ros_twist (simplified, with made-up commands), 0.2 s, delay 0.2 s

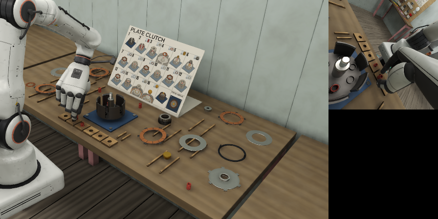R 373 97 39, -8 10 -99, -80 -59 1, 10, tips 21 44 177, 22 90 178, 9 61 105, -14 55 91, -31 57 82. Base. Camera -289 -957 802, 64 57 -51, 70 -71 7

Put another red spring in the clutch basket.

twist: {linear: {x: 0.000, y: 0.000, z: 0.000}, angular: {x: 0.03, y: 0.02, z: 0.00}}
gripper: {position: 0.011}
thumb: {thumb_x: 0.000, thumb_y: 0.000, thumb_z: 0.000}
index: {index_x: 0.000, index_y: 0.000, index_z: 0.000}
middle: {middle_x: 0.000, middle_y: 0.000, middle_z: 0.000}
ring: {ring_x: 0.000, ring_y: 0.001, ring_z: 0.005}
little: {little_x: 0.000, little_y: 0.000, little_z: 0.000}
cmd_vel: {linear: {x: 0.000, y: 0.000}, angular: {z: 0.00}}
